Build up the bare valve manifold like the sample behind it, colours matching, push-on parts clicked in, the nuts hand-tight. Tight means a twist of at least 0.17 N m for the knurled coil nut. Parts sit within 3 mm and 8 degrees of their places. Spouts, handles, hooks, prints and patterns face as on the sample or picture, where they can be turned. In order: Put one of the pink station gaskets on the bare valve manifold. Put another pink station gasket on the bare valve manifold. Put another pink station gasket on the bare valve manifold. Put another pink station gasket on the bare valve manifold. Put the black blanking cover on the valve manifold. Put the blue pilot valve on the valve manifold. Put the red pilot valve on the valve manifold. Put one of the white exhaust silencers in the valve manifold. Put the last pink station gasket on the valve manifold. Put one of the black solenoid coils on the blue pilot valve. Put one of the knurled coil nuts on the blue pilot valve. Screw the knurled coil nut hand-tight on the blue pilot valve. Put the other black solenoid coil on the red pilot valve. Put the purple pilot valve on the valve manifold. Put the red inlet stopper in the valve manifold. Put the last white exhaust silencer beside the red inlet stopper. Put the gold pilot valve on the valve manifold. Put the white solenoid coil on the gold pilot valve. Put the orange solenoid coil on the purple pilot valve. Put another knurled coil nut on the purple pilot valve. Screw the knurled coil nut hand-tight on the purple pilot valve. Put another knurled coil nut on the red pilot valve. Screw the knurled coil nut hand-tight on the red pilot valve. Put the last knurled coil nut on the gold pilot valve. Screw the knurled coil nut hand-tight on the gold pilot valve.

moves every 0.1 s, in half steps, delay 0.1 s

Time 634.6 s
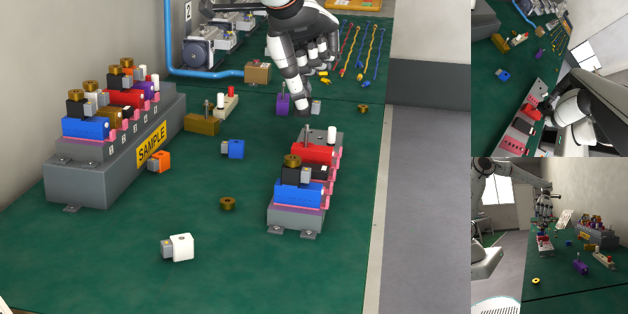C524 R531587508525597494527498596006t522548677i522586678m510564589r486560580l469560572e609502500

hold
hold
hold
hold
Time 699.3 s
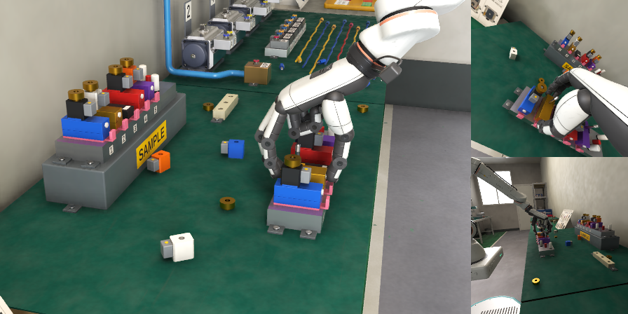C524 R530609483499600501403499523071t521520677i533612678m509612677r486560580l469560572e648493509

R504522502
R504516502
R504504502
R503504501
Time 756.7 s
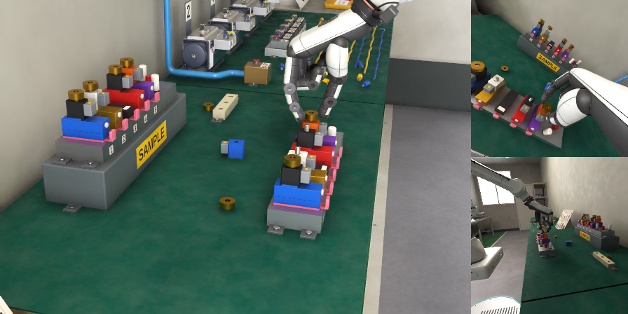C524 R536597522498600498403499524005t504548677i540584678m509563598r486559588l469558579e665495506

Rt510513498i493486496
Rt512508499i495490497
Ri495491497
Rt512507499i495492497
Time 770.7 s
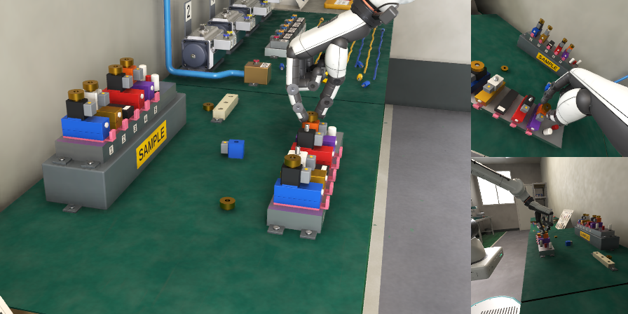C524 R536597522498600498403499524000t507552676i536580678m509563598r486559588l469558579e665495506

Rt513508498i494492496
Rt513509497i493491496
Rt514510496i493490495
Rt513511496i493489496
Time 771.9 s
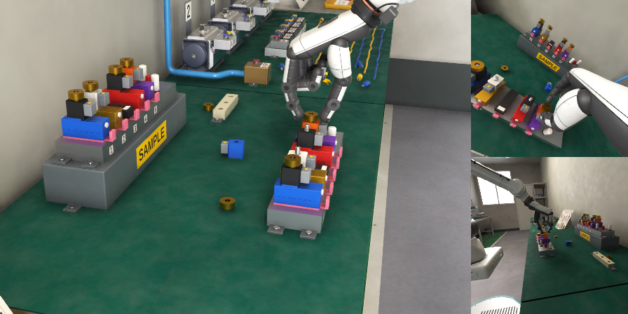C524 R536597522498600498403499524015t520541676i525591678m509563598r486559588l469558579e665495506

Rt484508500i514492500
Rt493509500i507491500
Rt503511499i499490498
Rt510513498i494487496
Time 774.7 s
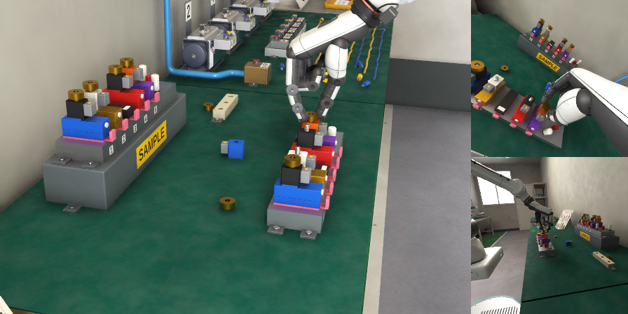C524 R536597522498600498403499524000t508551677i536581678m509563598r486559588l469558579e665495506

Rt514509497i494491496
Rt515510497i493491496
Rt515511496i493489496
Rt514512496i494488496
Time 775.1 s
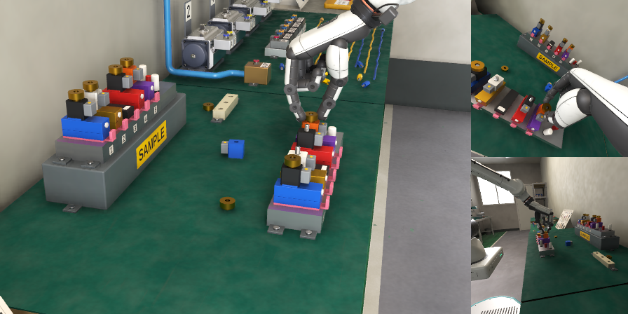C524 R536597522498600498403499524006t512547676i529585678m509563598r486559588l469558579e665495506

Rt514513496i496488496
Rt509498500i497503500
Rt508495500i498506500
Rt505495500i499506500
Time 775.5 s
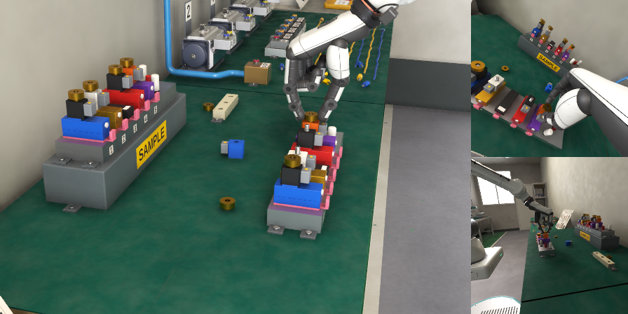C524 R536597522498600498403499524010t519544676i523587678m509563598r486559588l469558579e665495506

Rt496497500i505503500
Rt488502500i512498500
Rt483507500i516494500
Rt486509500i513492500
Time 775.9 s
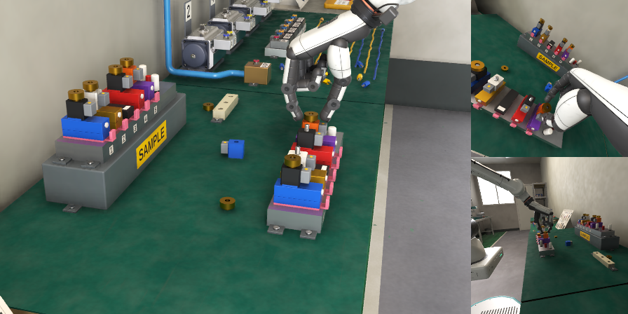C524 R536597522498600498403499524014t513542676i531590678m509563598r486559588l469558579e665495506

Rt495510500i505491499
Rt504512499i497488497
Rt510513498i493486496
Rt512508499i495491497
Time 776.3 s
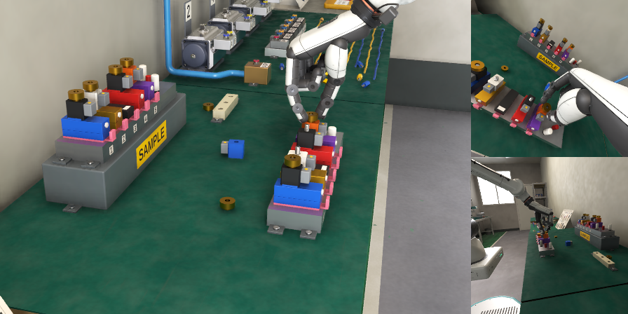C524 R536597522498600498403499524000t505552676i538579677m509563598r486559588l469558579e665495506

Ri495492497
Rt512507499i495492497
Rt512508498i494492497
Rt514508498i493492497
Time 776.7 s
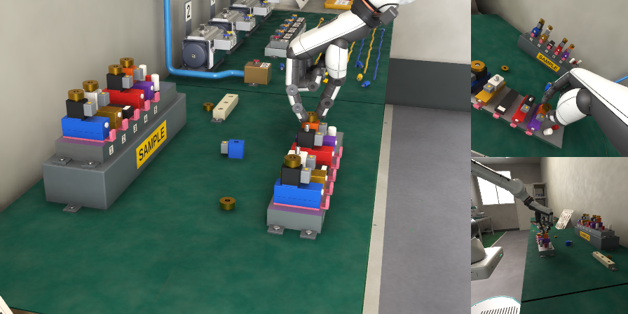C524 R536597522498600498403499524000t506551676i535580678m509563598r486559588l469558579e665495506

Rt516508497i493492496
Rt517509497i493492496
Rt518510497i494491496
Rt519511498
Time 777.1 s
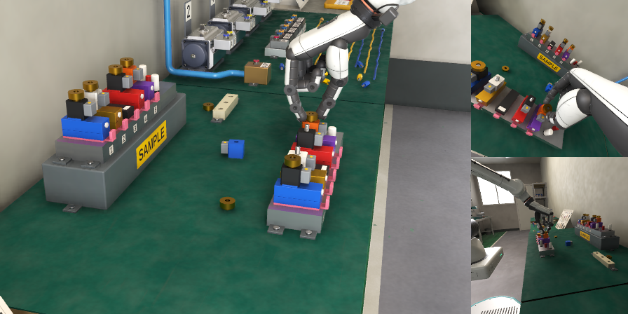C524 R536598522498600498403499523003t506549675i529582678m509563598r486559588l469558579e665495506

Rt516511498i498491497
Rt515505500i498497499
Rt514496501i498506500
Rt514493501i498508500
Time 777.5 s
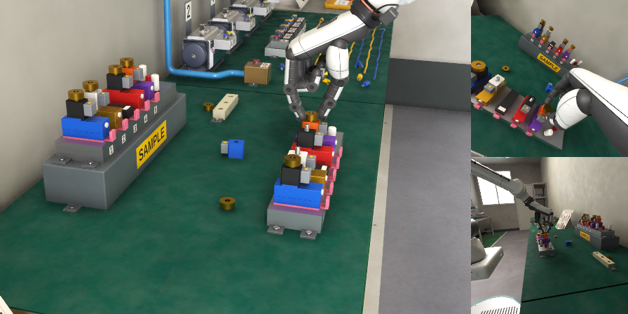C524 R536598522498600498403499523005t507547675i525583677m509563598r486559588l469558579e665495506

hold
Rt504497500
Rt502499500i498501500
hold
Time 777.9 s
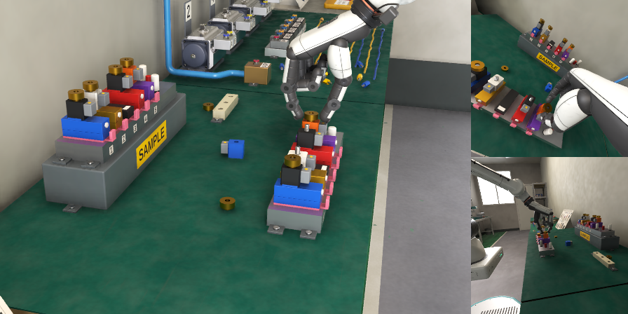C524 R536597522498600498403499524015t521541676i523591677m509563598r486559588l469558579e665495506

Rt499500500i500501500m500500501
Rt499500501i499501501m499500503r500500503l500499502
Rt500500501
Rt501498500i499502500m499500503r500500503l500500502
R502500503m500500503r500499502l500500502
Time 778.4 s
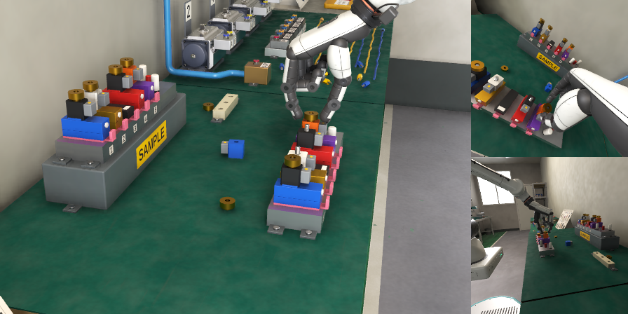C524 R536597522498600498403499524017t521540677i522593678m509563600r486559590l469557581e665495506

R501500506t500499500m500500503r500499502
hold
Rm500499502r500499502l501499501
R501498502r500499501
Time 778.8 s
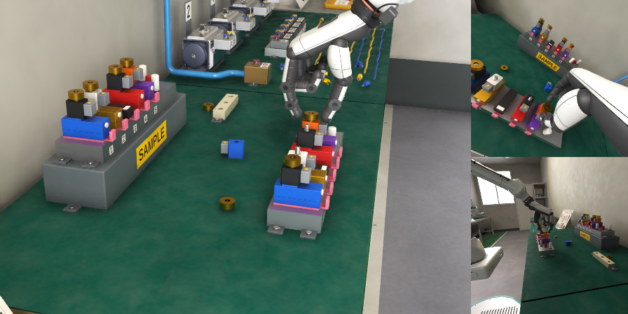C524 R536597523498600498403499524018t521539676i522594678m509563603r486558593l469557583e665495506

Rm500499502l501499501
Rt500502500l501499501
Rt500505500i500496500
R501498502
Rt500504500
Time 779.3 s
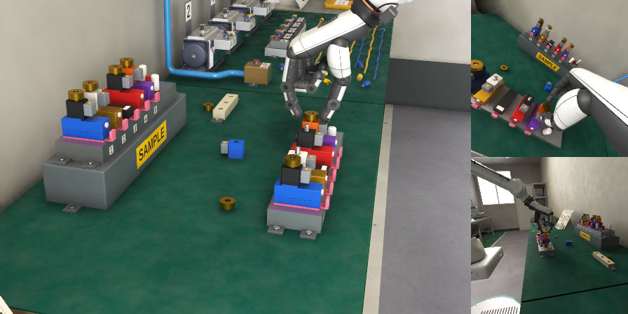C524 R536597523498600498403499524014t522542677i522593678m509562605r486557594l470555584e665495506

Rt500504500i500496500
Rt500501500i500496500
Rt500499500i500496500
Rt500503499i500498499
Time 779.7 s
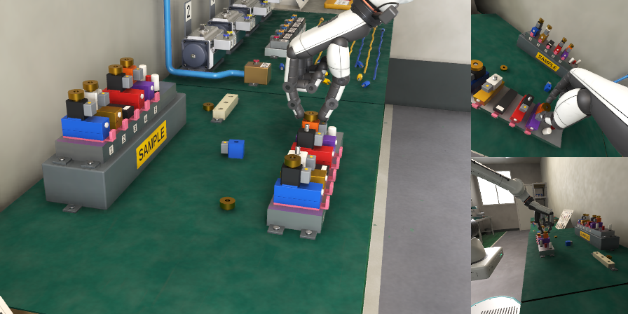C524 R536597523498600498403499524011t522543677i522588678m509562605r486557594l470555584e665495506

Rt501514496i502489496m500500497r500501497l500500498
Rt502524493i503480493m500499495r500500496l501500496
Rt502528491i504475491r500500496
Rm500500495r500500496l501501496
Rm500500495r500500496l501501496
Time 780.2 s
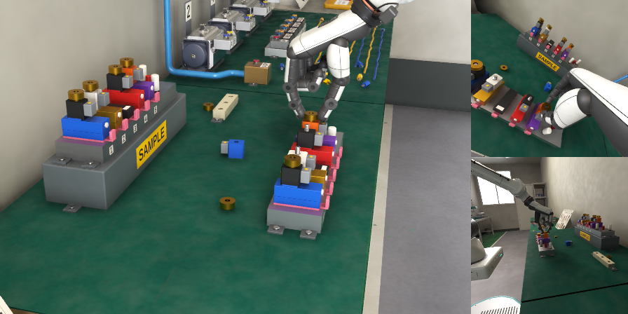C524 R536597523498600498403499524006t522546676i522587677m509561601r486557590l470555581e665495506

Rr500500496
Rm500500496r500501496l500501497
Rm500500496r500501496l500501497
R500498500
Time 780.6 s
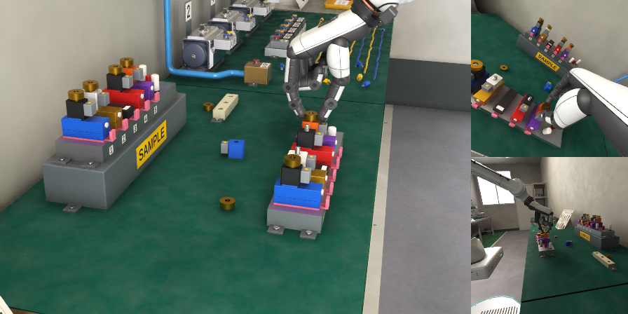C524 R536597523498600498403499524007t522546676i522587677m509562596r486557585l470557576e665495506

Rm500500496r499501496l500501497
hold
Rm500501497r499502498l500501498
hold
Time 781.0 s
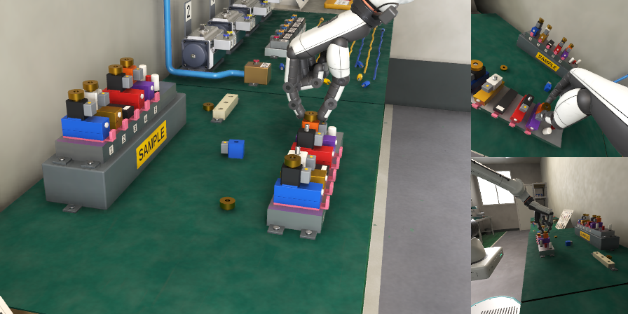C524 R536597523498600498403499524007t522546676i522587677m509562591r486559581l469558573e665495506

Rm500502498r500502499l500501499
R499498498
R498502497
R499504498500502500500
R500504500500510500500
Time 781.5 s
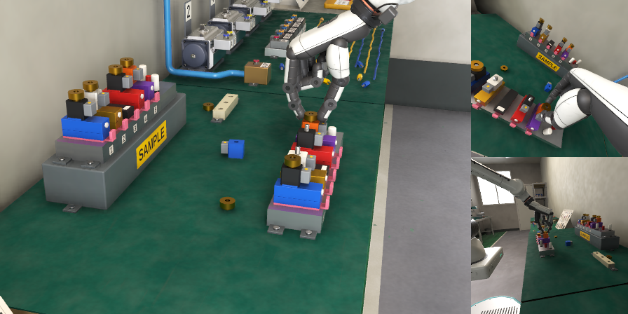C524 R536597522498600498403499525008t522546676i522586677m509564589r486560580l469559572e665495506

R500504500500516500500
R500504500500518500500
R500504500500518500500
R500504500500518500500
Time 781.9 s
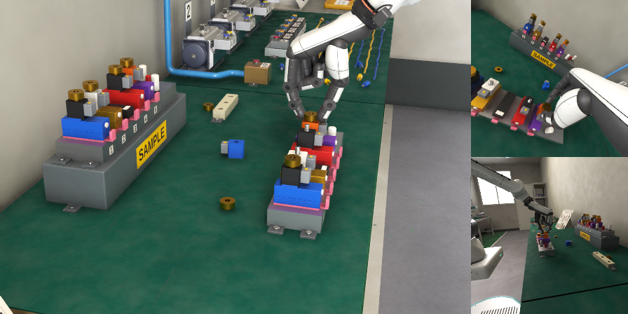C524 R536597523498600498407499536008t520546676i523586677m509564589r486560580l469559572e665495507

R500504500500518500500
R500502500500518500500t507526491r500501499
R501502502500518500500
R501504502500520500500
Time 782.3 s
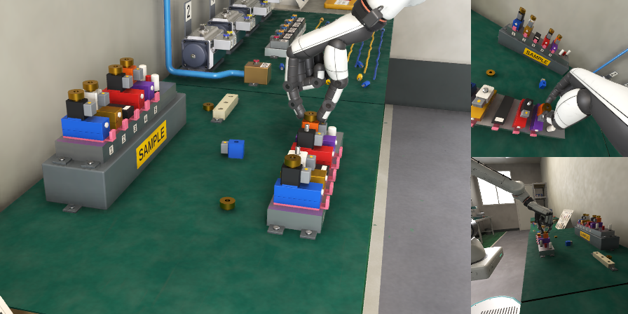C524 R536597522497600499412498548007t517547676i523586677m509564589r486561580l469559572e665495508

R500504500502520499500
R500502500502520499500t510526491i503477492
R500502500500520500500
R501502502499520498500t513526491
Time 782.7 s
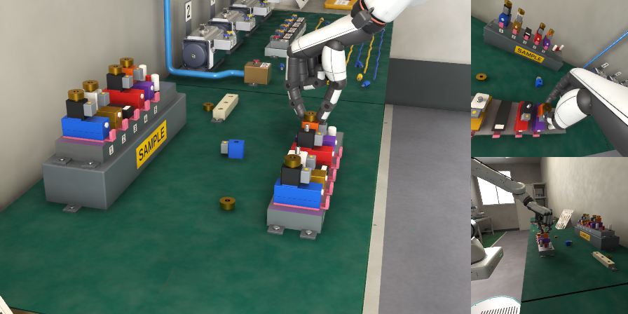C524 R536597522497600499419498559007t515547676i523586677m509564589r486561579l469559572e663494509

R503502501499518498500
R503504501502512499500
R501500502500500500500t516526492
hold
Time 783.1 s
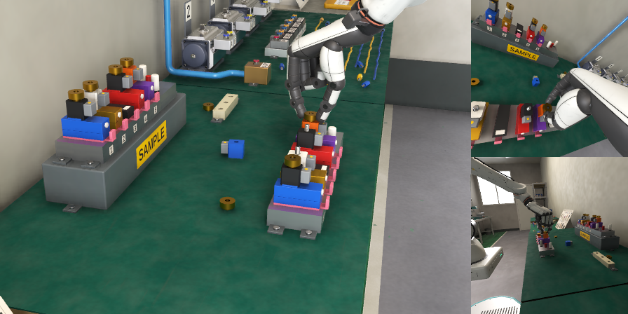C524 R536597522496600500426497567006t514547675i523586677m509564589r486561579l469559572e661494509

R501500502
Rt517527491i502478492
hold
Rt516526491i502479492
Rt509513497i502490497
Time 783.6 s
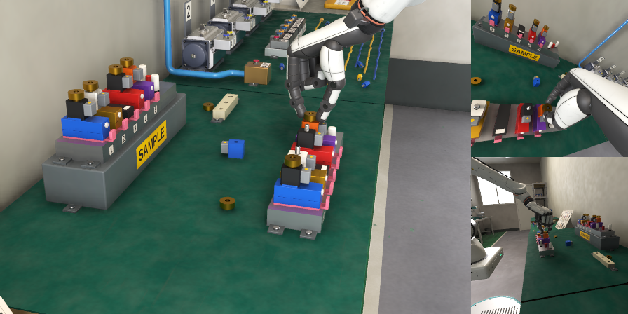C524 R536597522497600499424498565007t515547676i522586677m509564589r486561579l469559572e661494509

R501498502t501500500i501500500
Rt500499500i500501500
R501498502t501498500i500501500
Rt502498500i500502500
R503496501t502497500i500503500
Rt504494500i499507500m500500503r500499502l500499502
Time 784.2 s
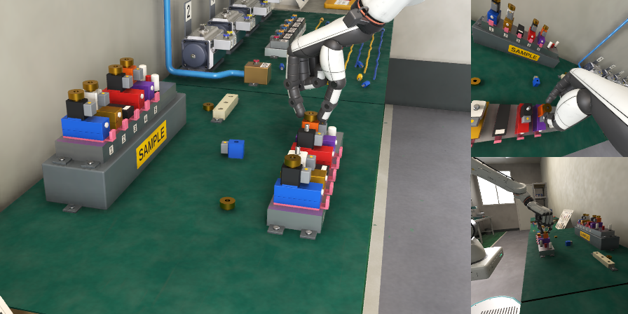C524 R536597523497600499425498566011t514544676i523589678m509564589r486561579l469559572e661494509

R500498500t505495500m500497510r500497509l501497508
Rt505497501m500498512r500498507l501498506
Ri499500501m499498511l501498508
Rt502498500i499501500m499501507r500498505l501499506
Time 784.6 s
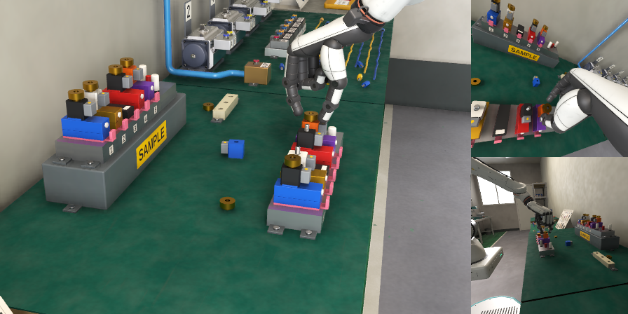C524 R536597523497600499425498566018t519539676i522595678m509561598r486558586l469557578e661494509

R501490502t501492500i499507500m500500503
R501474502t501491500m500501503r500498504
R492460514500504500500r500500503l500500501
R478452533500510500500i500502500
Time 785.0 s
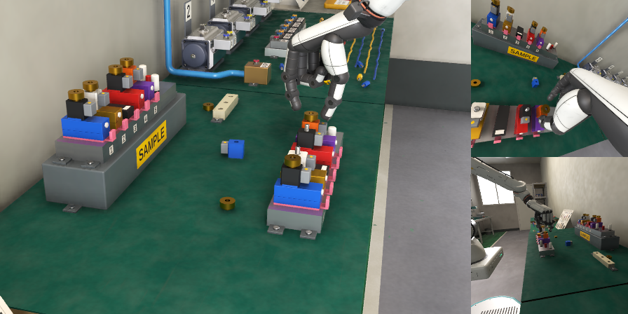C524 R536594523497600499425498566027t521532676i521601678m509561604r486556591l470556584e663494509

R464468555499518498500i500501500
R450494576501526497500
R445518586502532499500
R443530587503536501500
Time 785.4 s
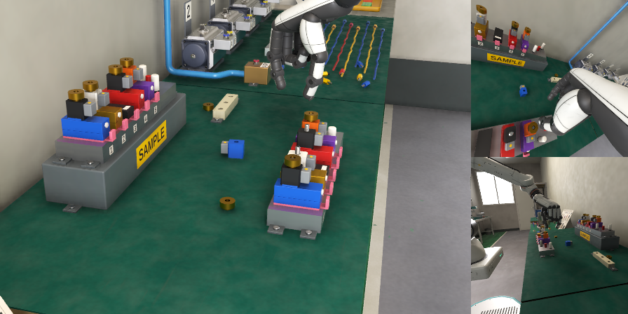C524 R527588536498600499437499577032t521529677i522603678m509562606r486557593l469556584e654493508

R445534586503536501500
R446534583503536501500
R447532582503536501500
R446532580503536501500
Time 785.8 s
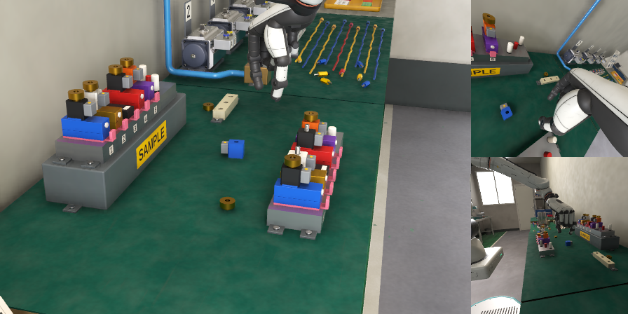C524 R515596554498600499459500591032t521529677i522603678m509562606r486557593l469556584e632494511

R447532582503538501500
R447532582504538500500
R447532582504536500500
R446534583503536501500
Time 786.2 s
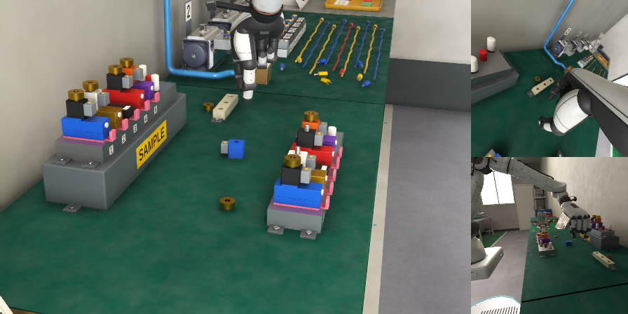C524 R503602571499600500486500599032t521529677i522603678m509562606r486557593l469556584e611501517

R447534585503534501500
R446532583502534499500
R450530578500530500500
R453528572501526502500
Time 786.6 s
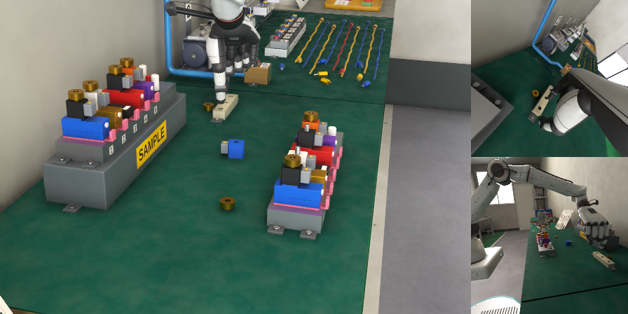C524 R491609589500600500512500599032t521529677i522603678m509562606r486557593l469556584e590516526

R464520555504518502500
R477514535503512501500
R489506521
hold
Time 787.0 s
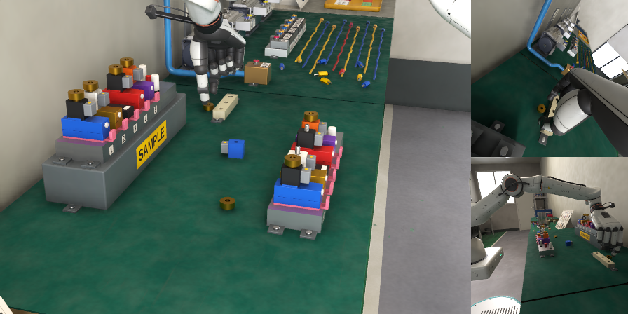C524 R484614600501600500525499597032t521529677i522603678m509562606r486557593l469556584e578533533

R500498500
R501498497501500502500
hold
hold
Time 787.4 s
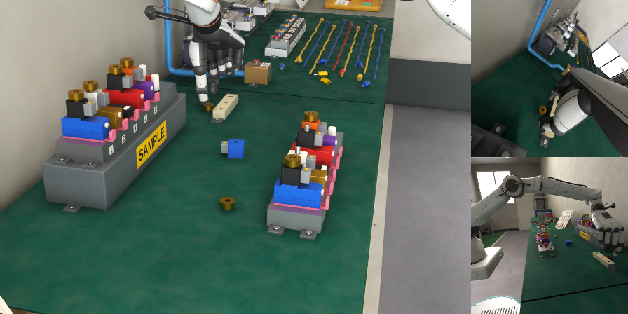C524 R484614600500600501525499597032t521529677i522603678m509562606r486557593l469556584e577534533

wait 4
R503508501t500504500i500497500
R503518501t500505500i500495500
R503524501t500505500
R502522499
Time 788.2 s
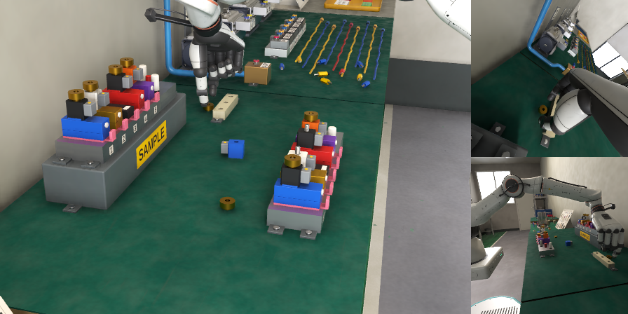C524 R484616600500600501525499597028t522532677i522601678m509562606r486557593l469556584e577534534

R502518499t501515497i502485497m500500497r500501498l501500498
R502512499t500501500i500498500m499500500r500501501l501500500
Rt501513497i501487497m500500498r500501498l501500498
R502500499t499493501i498507501m500500502r500500502l500500501
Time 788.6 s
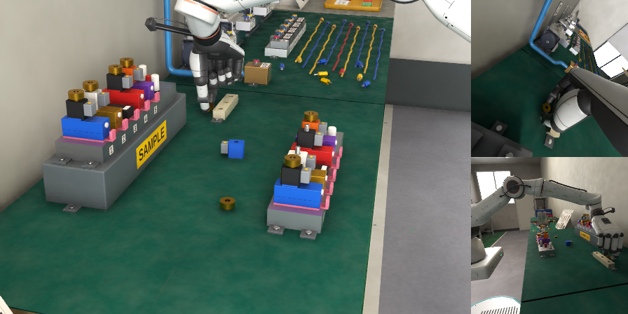C524 R484621600500600501525499597012t522543675i523590677m509562604r486557592l470556583e577535534

hold
Rt499491502i498509502
Rt500500501i500500501
Rt500505500i500497500
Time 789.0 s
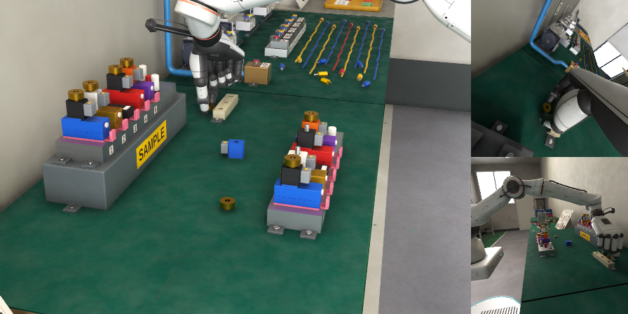C524 R484621600500600501525499597021t521536676i522596678m509562606r486557594l470556584e577535534

Rt500507500i500495500
Rt500505500i500494500
Rt500504500
Rt500503500i500494500
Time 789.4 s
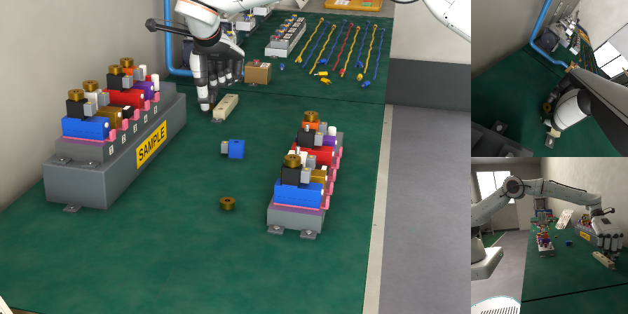C524 R484621600500600501525499597015t521541676i522594678m509562605r486557594l470556584e577535534

Rt500503500i500493500
Rt500504500i501493499
Rt500499500i500496499
Rt500505499i501493498m500500499r499500499l500500499
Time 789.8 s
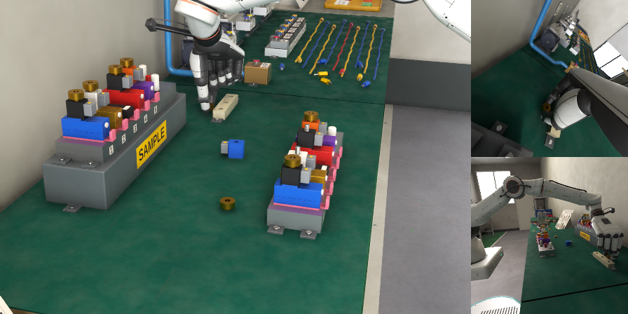C524 R484621600500600501525499597010t521544677i522588679m509562606r486557594l470556584e577535534

Rt500510497i501490497m500499495r500500496l501500496
Rt501514496i502487496
Rm500500495r500500496l501501496
Ri502486496m500500495r500500496l501501496
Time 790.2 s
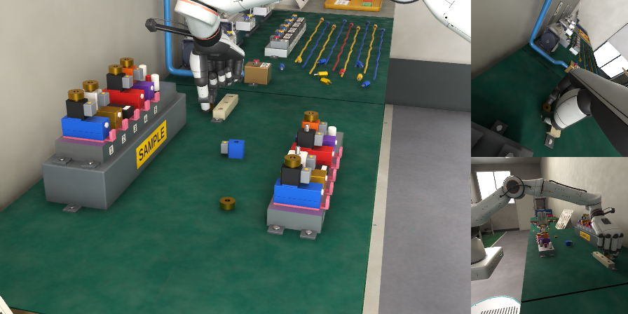C524 R484621600500600501525499597008t522545676i522587678m509561602r486557591l470556581e577535534

Rr500500496
Rm500500496r500501496l500501497
Rm500500496r499501496l500501497
R503496501
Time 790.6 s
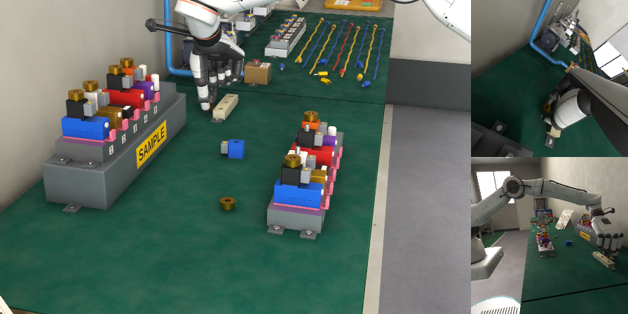C524 R484621600500600501525499597007t522546676i522587678m509562597r487557586l470557577e577535534

R502486499m500500496r499501496l500501497
R502470496500498500500i502487496m500500496l500501497
R510450482500492500500
R523440465500486500500m500501497r500502498l500501499
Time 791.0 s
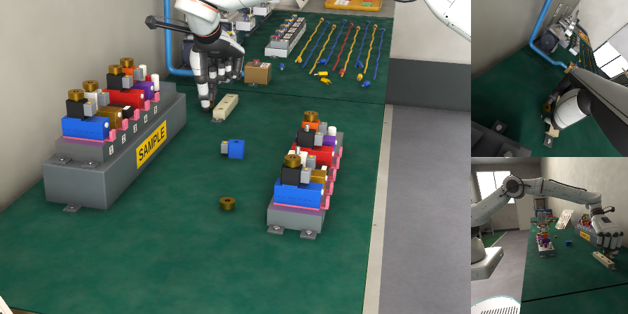C524 R484618600500600501524499597008t522545676i522587678m509562592r486558582l469559574e577534533

R534440441500476500500
R542450427500468500500
R545462420498464501500m500501499r500502499
R542472424498464501500
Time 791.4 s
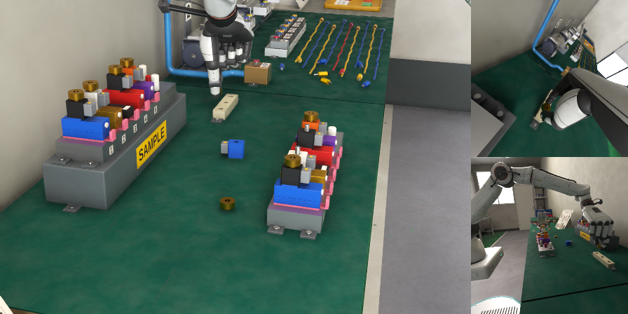C524 R490607588500600501507499600008t522545676i522587678m509563589r486560580l469560572e590517526

R542476427499464498500
R541478430499464498500
R539478434497464499500
R538478432497464499500
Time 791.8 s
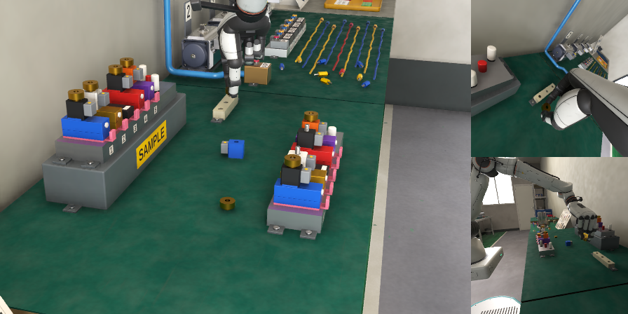C524 R498602574500600502483498599009t522545676i522587678m509564589r486561579l469560572e606504519

R537478435498464501500
R537480435498464501500
R538478436499464498500
R537478435499464498500
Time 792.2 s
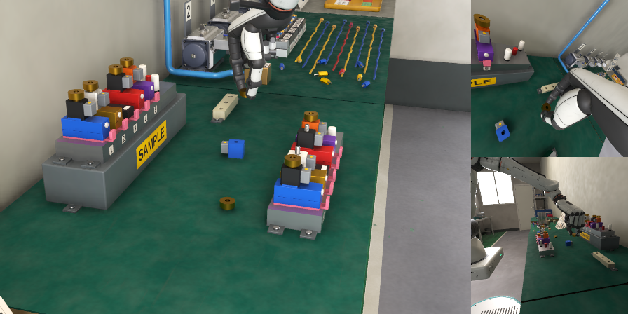C524 R507597558499600501453498588009t522545676i522587678m509564589r486561579l469560572e622497513

R537480435497464499500
R537480435497464499500
R537478435497464499500
R539478434497464499500
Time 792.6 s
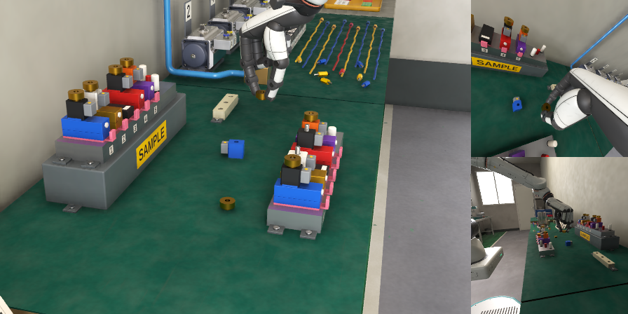C524 R515593543500600502431499572009t522545676i522587678m509564589r486561579l469560572e638494510

R539478431497464499500
R540476428497462499500
R541476425497462499500
R542480424497464499500
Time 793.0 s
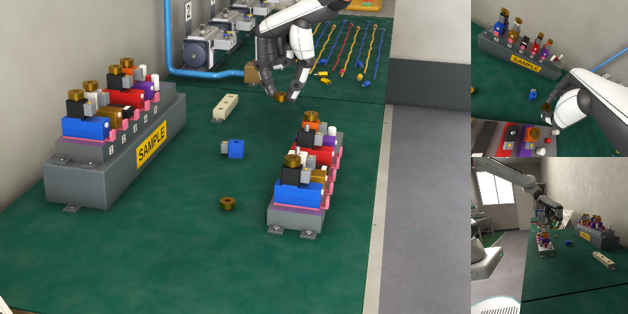C524 R523589528499600502414499550009t522545676i522587678m509564589r486561579l469560572e653493508

R540490428496468498500
R535504436496472498500
R522516456494482499500
R509522480496492500500
